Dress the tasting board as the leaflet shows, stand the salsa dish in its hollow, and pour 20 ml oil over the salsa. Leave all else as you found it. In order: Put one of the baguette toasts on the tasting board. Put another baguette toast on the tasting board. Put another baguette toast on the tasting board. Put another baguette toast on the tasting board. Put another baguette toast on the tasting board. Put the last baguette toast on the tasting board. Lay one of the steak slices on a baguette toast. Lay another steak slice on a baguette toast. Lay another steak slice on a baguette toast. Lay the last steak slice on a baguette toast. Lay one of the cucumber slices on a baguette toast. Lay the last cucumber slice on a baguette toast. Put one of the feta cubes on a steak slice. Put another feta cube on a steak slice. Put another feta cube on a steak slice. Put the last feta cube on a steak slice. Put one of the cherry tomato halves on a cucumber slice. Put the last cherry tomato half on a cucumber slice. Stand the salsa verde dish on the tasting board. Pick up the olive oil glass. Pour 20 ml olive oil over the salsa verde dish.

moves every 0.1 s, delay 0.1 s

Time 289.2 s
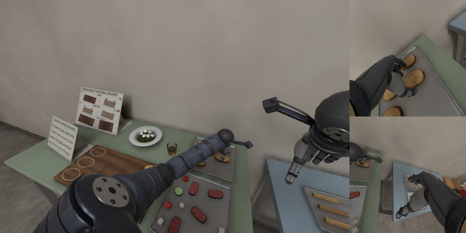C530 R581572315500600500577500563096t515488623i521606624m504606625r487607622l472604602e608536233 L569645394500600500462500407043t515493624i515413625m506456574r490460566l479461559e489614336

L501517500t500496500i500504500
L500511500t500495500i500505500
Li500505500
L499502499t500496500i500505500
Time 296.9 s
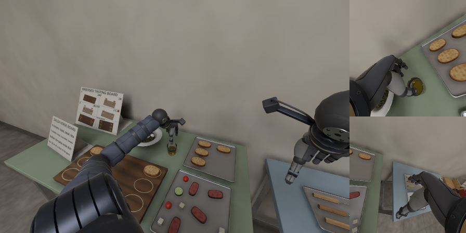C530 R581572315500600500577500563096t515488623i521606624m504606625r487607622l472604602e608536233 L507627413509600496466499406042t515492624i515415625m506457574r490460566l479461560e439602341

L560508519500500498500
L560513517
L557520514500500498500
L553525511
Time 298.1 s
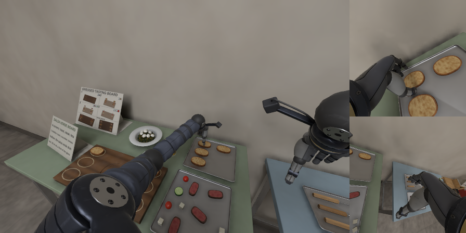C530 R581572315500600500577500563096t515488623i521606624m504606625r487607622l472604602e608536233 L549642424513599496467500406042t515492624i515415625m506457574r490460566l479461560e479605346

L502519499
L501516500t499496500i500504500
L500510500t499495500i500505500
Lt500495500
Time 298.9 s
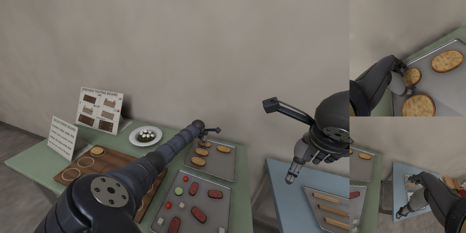C530 R581572315500600500577500563096t515488623i521606624m504606625r487607622l472604602e608536233 L550650424513599496467500406033t515487624i514421625m506457574r490460566l479461560e480607345

L500498500t501493499i501507499m500500497r500500497l500500498
L499486500
L496471499t501491499i501508499m500500497r500500497l501500497
L483460496m500500497r500500497l501500497
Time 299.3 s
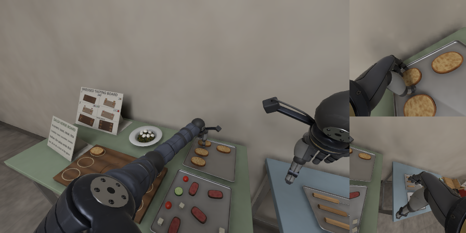C530 R580572315500600500577500563096t515488623i521606624m504606625r487607622l472604602e608536233 L549643424513599496467500406031t515486624i515423625m506457571r490460564l479461558e478605346

L466457493i501508499m500500497r500500497
L450468489t500492500m500500497r500500497l500500498
L439483486m500500497r500500497l500500498
L435494485499501500500
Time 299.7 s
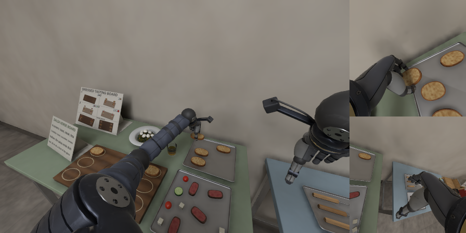C530 R580572315500600500577500563096t515488623i521606624m504606625r487607622l472604602e608536233 L533630420513599496467501406031t515486624i515423625m506456568r490460560l479461555e465605347

L434498485m500500497r500499498l500499498
L435499485
L435499485499501500500
L435499485m500499498r499499499l500499499e453498470
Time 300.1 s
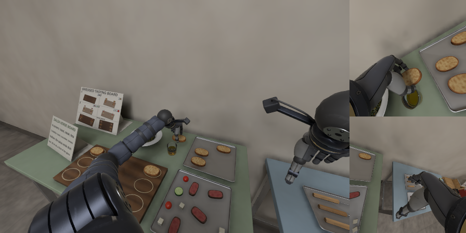C530 R581572315500600500577500563096t515488623i521606624m504606625r487607622l472604602e608536233 L501629413513599496466501406031t515485624i515423625m506456565r491459558l479460553e431602337

L435500485e463506466
L434501485
L434501485t501492499r500499499
L434500485
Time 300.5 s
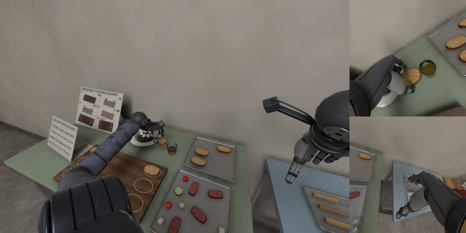C530 R581572315500600500577500563096t515488623i521606624m504606625r487607622l472604602e608536233 L476629407514599496466501406031t515485624i515423625m506455563r490459557l478459552e419605325

L434500485499501501500
L433501485
L433501485
L434501485
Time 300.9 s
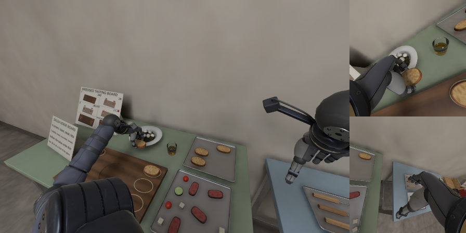C530 R581572315500600500577500563096t515488623i521606624m504606625r487607622l472604602e608536233 L447629401513599495465500406031t515485624i515423625m506455563r490458557l478459552e412608310

L435501485
L435501485
L435502485500501500500
L436504485
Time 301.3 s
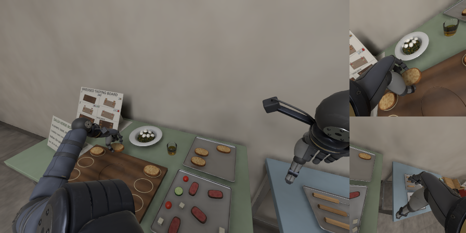C530 R581572315500600500577500563096t515488623i521606624m504606625r487607622l472604602e608536233 L419629394513599495465500407031t515485624i515423625m506455563r490458557l478459552e407607301

L436507485
L437512485
L441515486
L453515489
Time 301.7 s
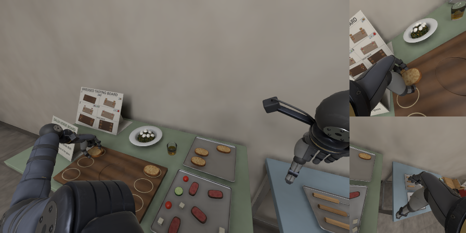C530 R581572315500600500577500563096t515488623i521606624m504606625r487607622l472604602e608536233 L391634387514599495464501407031t515485624i515423625m506455563r490458557l478459552e403604298

L468513493
L483508496
hold
hold
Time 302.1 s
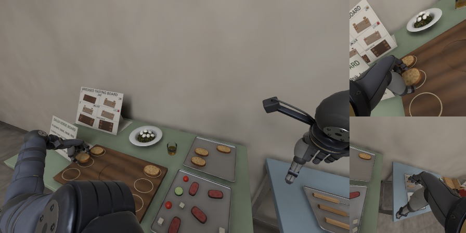C530 R581572315500600500577500563096t515488623i521606624m504606625r487607622l472604602e608536233 L378638384514599495464500407031t515485624i515423625m506455563r490458557l478459552e402600299

hold
L501507500
L501514500
L500515500
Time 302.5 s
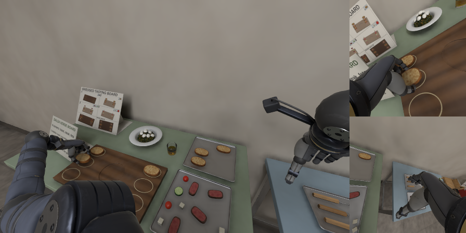C530 R581572315500600500577500563096t515488623i521606624m504606625r487607622l472604602e608536233 L379641384513599495464500407031t515485624i515423625m506455563r490458557l478459552e402601299

L500512500t500494500i500506500
Lt500498500i500502500
Lt500501500i500499500
Lt500502500i500498500
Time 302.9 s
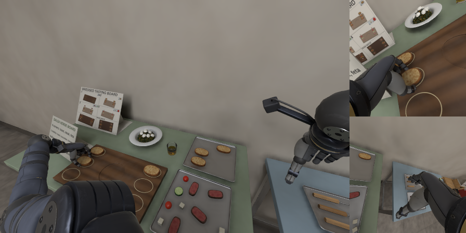C530 R581572315500600500577500563096t515488623i521606624m504606625r487607622l472604602e608536233 L379644384513599495464500407033t515486625i515422625m506455563r490458557l478459552e403602300

Lt500503500i500497500
Lt500504500i500496500
Lt500505500i500494500m500501505r500502503l500500502
Lm500500506r500502506l500501503
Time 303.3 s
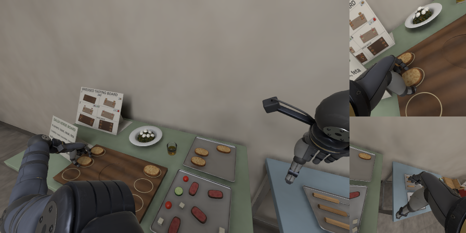C530 R581572315500600500577500563096t515488623i521606624m504606625r487607622l472604602e608536233 L379644384513599495464500407039t515490625i515417625m506456564r490458557l478459552e403602300

Lm500500506r500501506
L500498500m500500506r500500504l501503504
L501486500m500501505r500500502l501502503
L505473500r500500502l501501503
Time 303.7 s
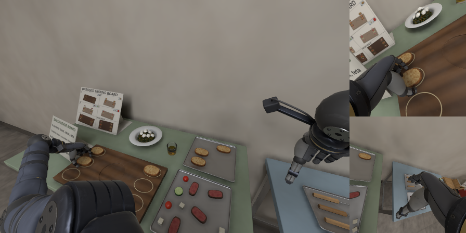C530 R581572315500600500577500563096t515488623i521606624m504606625r487607622l472604602e608536233 L379642384513599495464500407042t515493625i515414625m506456572r490460564l479462557e403602299

L521465503r500500502
L538465505499500499500t500501500i500499500r500500502e498499493
L552475507499500498500l500500501e501504494
L560487508499500498500
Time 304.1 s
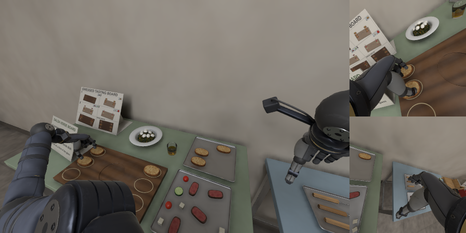C530 R581572315500600500577500563096t515488623i521606624m504606625r487607622l472604602e608536234 L394628387514599494464500407043t515493625i515414625m506457574r490460566l479462559e402602297

L563495509499500497500l500499501
L564499509
L564500509500499497500
L564500509499499497500
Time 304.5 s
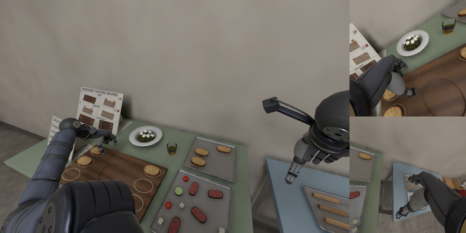C530 R581572315500600500577500563096t515488623i521606624m504606625r487607622l472604602e608536233 L419627390516598493464500407043t515494625i515413625m506457574r490460566l479461559e405606297

L564500509499500497500m500500501
L563500509499500497500
L563500509
L563500509500499497500
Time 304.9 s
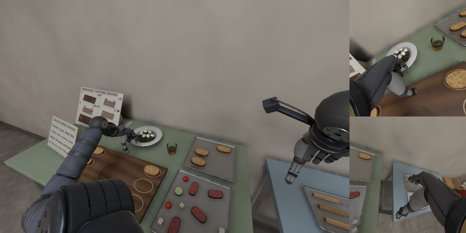C530 R581572315500600500577500563096t515488623i521606624m504606625r487607622l472604602e608536233 L447627394520598492465499406043t515494625i515413625m506457574r490460566l479461559e409609303

L563500509500499497500
L564500509499500497500
L564499509499500497500
L563500509500500497500
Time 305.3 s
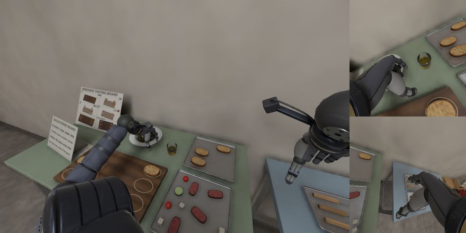C530 R581572315500600500577500563096t515488623i521606624m504606625r487607622l472604602e608536233 L479627399524597490466499406043t515494625i515413625m506457575r490460566l479461559e417609318

L563500509500499497500
L564500508499499497500
L564500508499500497500
L563500509500500497500
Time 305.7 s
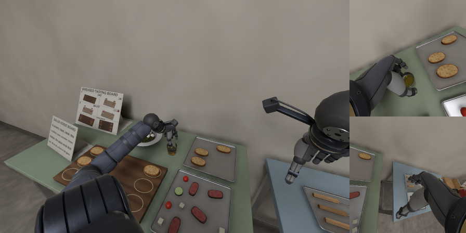C530 R581572315500600500577500563096t515488623i521606624m504606625r487607622l472604602e608536233 L507627402528596489466499406043t515494625i515413625m506457575r490460566l479461559e430606332

L563500510500499497500
L564500509499499497500
L565502508
L564505508500500498500
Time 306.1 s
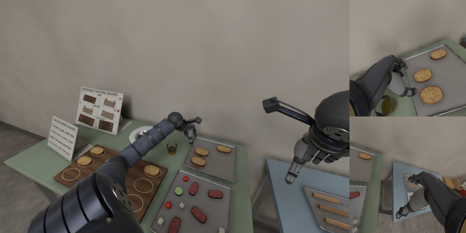C530 R581572315500600500577500563096t515488623i521606624m504606625r487607622l472604602e608536233 L535628407530595488467499406043t515494625i515413625m506457575r490460566l479461559e452608342

L564509508500500497500
L563514508500499497500
L560521508500499498500
L555526507500500498500
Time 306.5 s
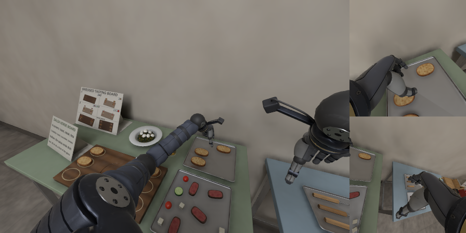C530 R580572315500600500577500563096t515488623i521606624m504606625r487607622l472604602e608536233 L562633411534593488468499405043t515494625i515413625m506457575r490460566l479461559e477608344

L544525505
L530521502
L515513501
hold
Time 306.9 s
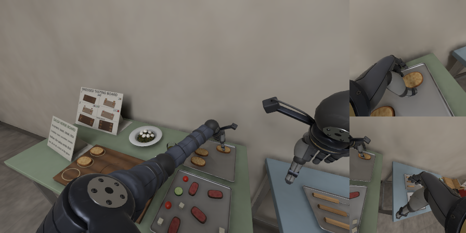C530 R580572315500600500577500563096t515488623i521606624m504606625r487607622l472604602e608536233 L576642412535593488467500405043t515494625i515413625m506457575r490460566l479461559e491606342

hold
hold
L501507499
L502515499500499499500
